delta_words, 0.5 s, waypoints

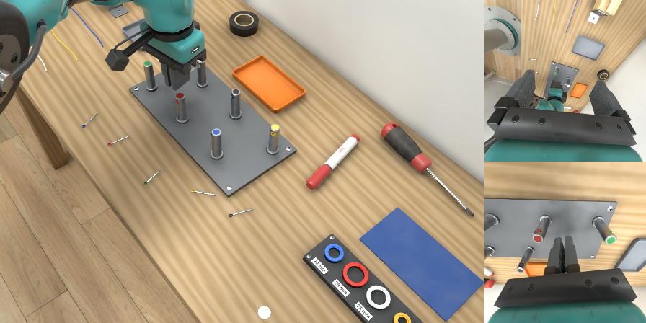R -98 575 601, 0 100 0, -78 0 63, 4. L -240 349 739, -1 100 0, 68 0 74, 94. Camera 645, 2 81 59, 100 -2 0

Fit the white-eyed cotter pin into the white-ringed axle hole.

R right 5 up 1 away 5 close 4 L right 0
